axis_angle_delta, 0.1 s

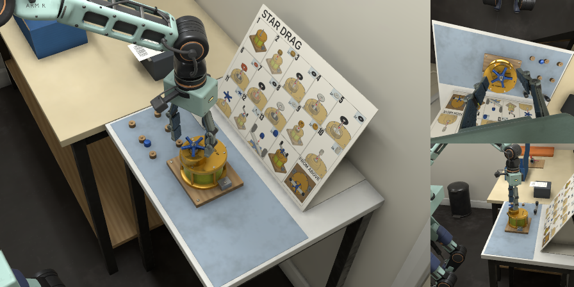R 551 0 927, 0 0 -100, -37 93 0, 76. Base. Camera 116 -679 1857, 38 52 -76, 81 -58 1

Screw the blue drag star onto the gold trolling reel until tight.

position: -0.1 -0.2 0.0; rotation: 0.00 0.00 1.00 28.0
base: 0.0 0.0 0.0
